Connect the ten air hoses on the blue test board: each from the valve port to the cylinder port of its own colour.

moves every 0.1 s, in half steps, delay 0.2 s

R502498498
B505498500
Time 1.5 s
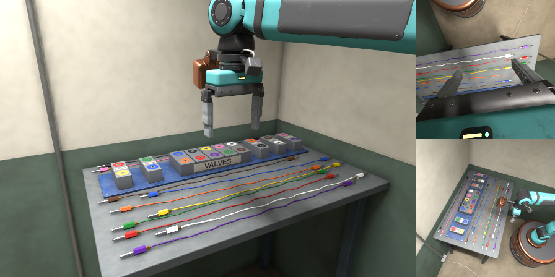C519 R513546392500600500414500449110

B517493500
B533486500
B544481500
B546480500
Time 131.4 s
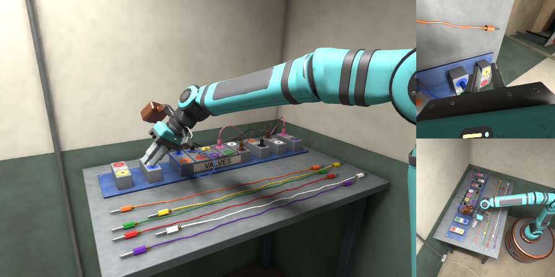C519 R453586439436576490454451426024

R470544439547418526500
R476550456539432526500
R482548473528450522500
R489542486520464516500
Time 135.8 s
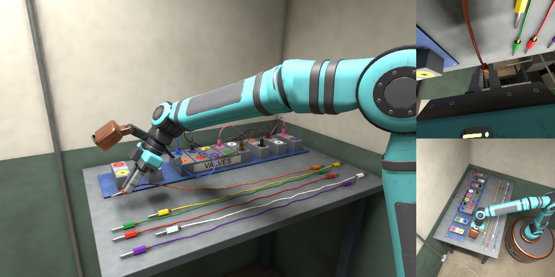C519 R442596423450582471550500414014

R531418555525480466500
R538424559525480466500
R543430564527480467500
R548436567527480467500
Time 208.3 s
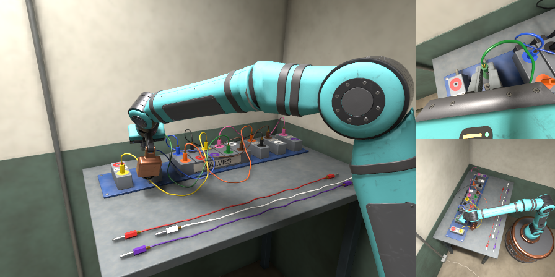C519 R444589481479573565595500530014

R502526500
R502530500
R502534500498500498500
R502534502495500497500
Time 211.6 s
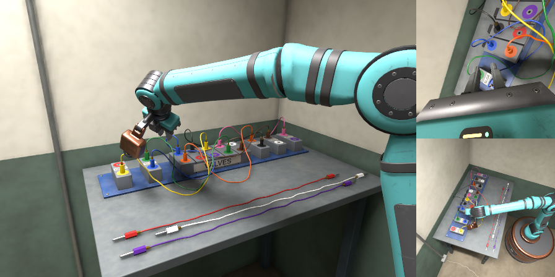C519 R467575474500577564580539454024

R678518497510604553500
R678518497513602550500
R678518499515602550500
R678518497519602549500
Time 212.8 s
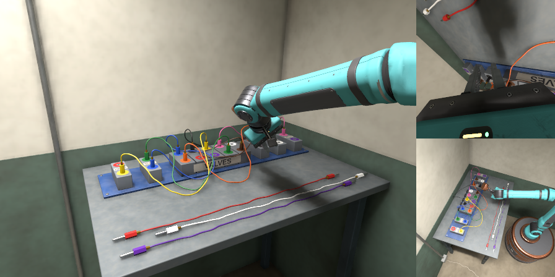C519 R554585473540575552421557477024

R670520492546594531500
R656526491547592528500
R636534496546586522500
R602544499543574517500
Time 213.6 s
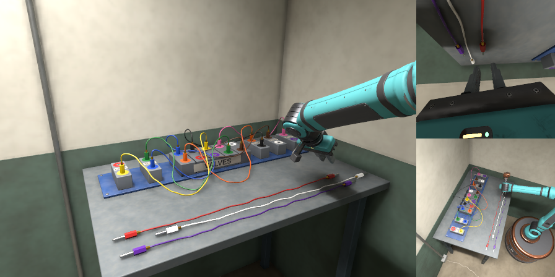C519 R604596471561570536442508581024

R506514501506512501500
R502504500504506499500
hold
hold
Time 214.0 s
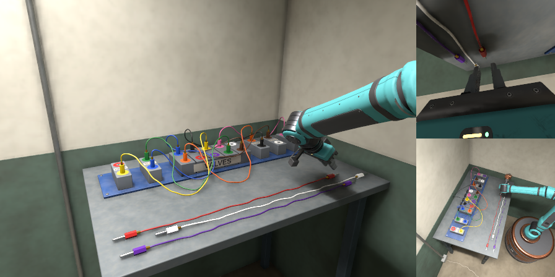C519 R607601472565568533454500589024

R500498498
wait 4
R499498496
hold
hold
hold
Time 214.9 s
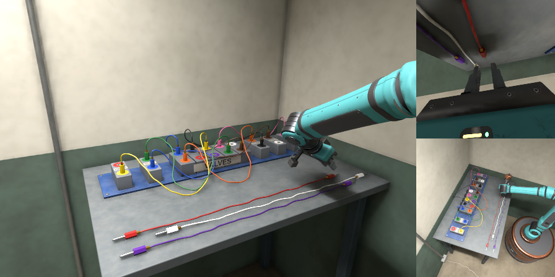C519 R607601472565568534454500589024

R502504500
R504512501
R509524502
R511534502
R511538502500498502500
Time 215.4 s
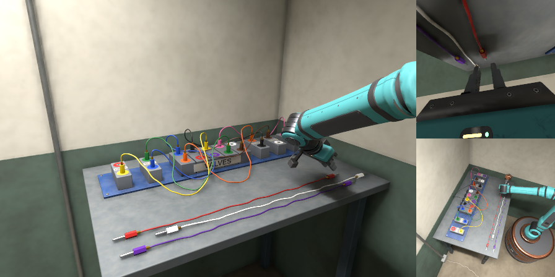C519 R607602472565568534454500589024

R506536501
R504528499
R502520500
R502512498
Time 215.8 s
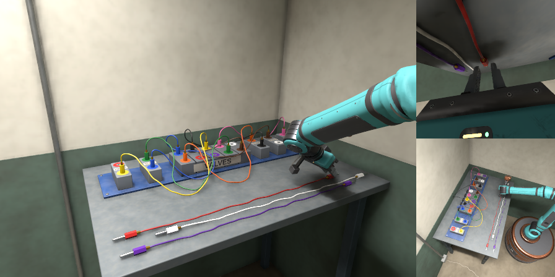C519 R609608473565568534454500589024

hold
hold
hold
R500498498500500500476
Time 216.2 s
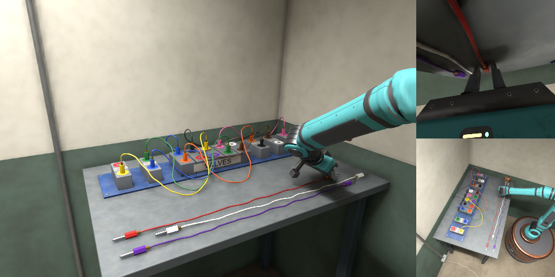C519 R609612473564568534454499589024

hold
hold
hold
hold
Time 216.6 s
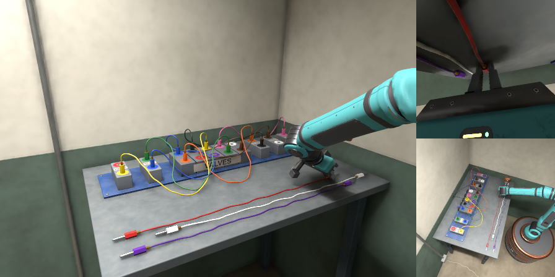C519 R609612473564568534454500589014

hold
R500488498498502502500
R498476498497504507500
R496452499493506514500
R490432500490510521500
R479412507486514530500
R466404514485518534500
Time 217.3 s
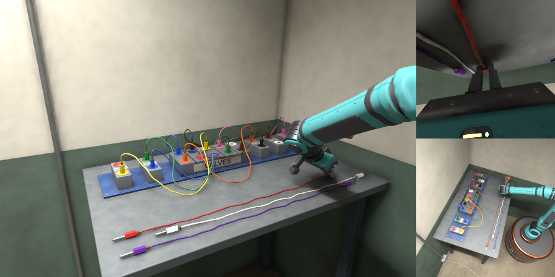C519 R608609473563571532455500589014

R451402519484518538500
R437404522485520540500
R420410520487520542500
R405416515487520542500
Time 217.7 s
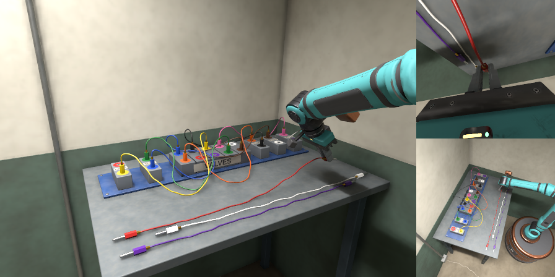C519 R603593475550584520464500593014

R387426507488518540500
R374434498490516537500
R365440493492516537500
R362446490494516536500
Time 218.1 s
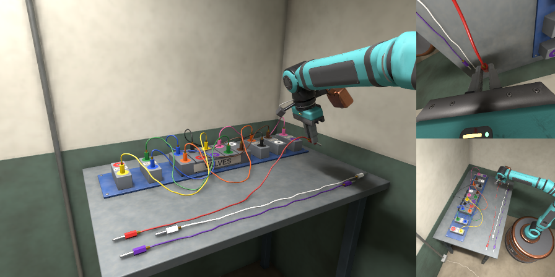C519 R588579478530595508475500597014

R360448488494516538500
R358452489494516538500
R356454489495518540500
R354460490495518542500
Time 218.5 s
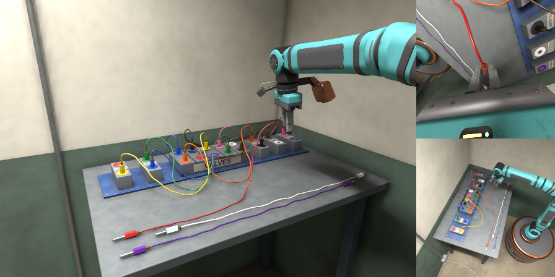C519 R565569477510599502484500599014

R354466490498520544500
R356472489500520545500
R359480491500520545500
R361486494500520545500
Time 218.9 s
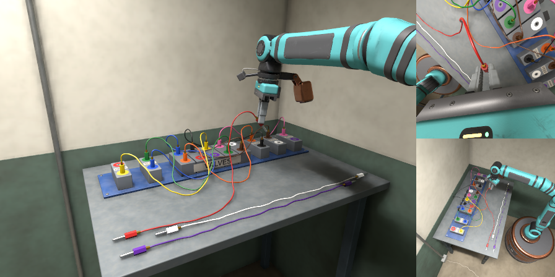C519 R540562475486599499495500600014

R366492495502520545500
R368496495504520546500
R372498494506520546500
R378500495506520544500
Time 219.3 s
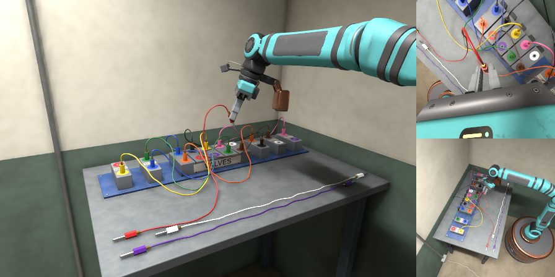C519 R516559475461592502506500600014

R395504497506518538500
R415508497505514530500
R444510496504510520500
R469512497503506512500
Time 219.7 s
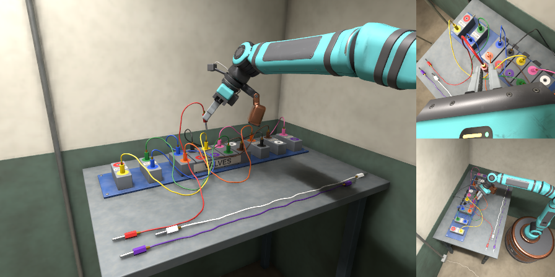C519 R495559474440579510518500598014

hold
R498504498
hold
hold
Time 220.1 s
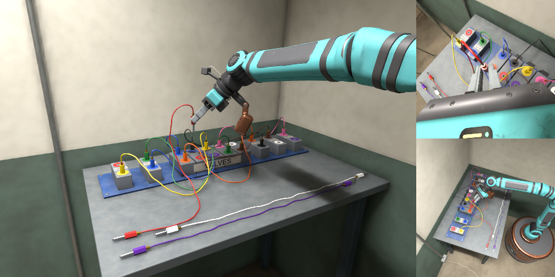C519 R487561474433573515522500598014

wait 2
R502504502502500500500
R502514508502500498500
R502534520503500493500
R505552532502500491500
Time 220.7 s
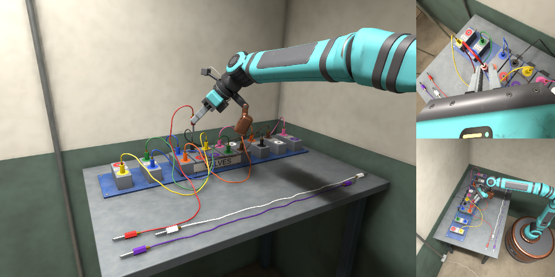C519 R487561474433573515522500598014

R505568542503500487500
R508576543505500487500
R506578536508500482500
R503576524508500480500
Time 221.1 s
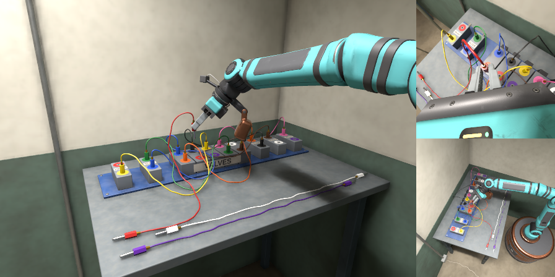C519 R488569479437576516522498598014

R503564512508500480500
R508550506506500482500
R520532506506500488500
R533516511503502493500
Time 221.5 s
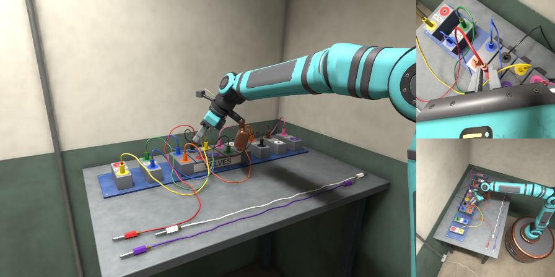C519 R488583484446582519521491597014

R544504515
R549498516
R546496514
R540494514500500502500
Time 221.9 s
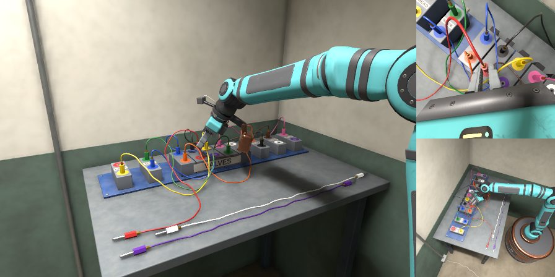C519 R493587486450584521521488597014

R520490506497500507500
R500482498496500511500
R479466488494500518500
R469446480493500522500
